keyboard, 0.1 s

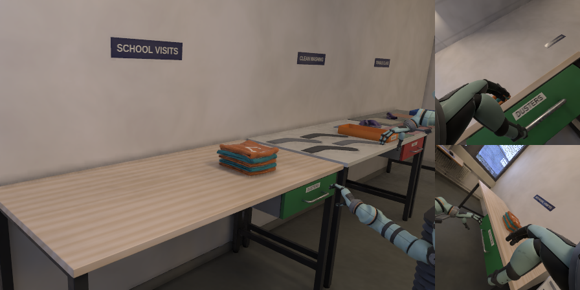R 835 373 1693, -31 95 -2, -95 -31 -6, 70, tips 12 -2 105, 18 81 106, 4 80 105. L 557 585 1552, -39 44 81, 31 89 -33, 65, tips 13 -1 104, 18 -78 105, 3 -78 105. Base. Camera 1336, 1 24 97, 100 -5 0

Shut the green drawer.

R> x1 L> d7 r9 s14 k1 l1 z5
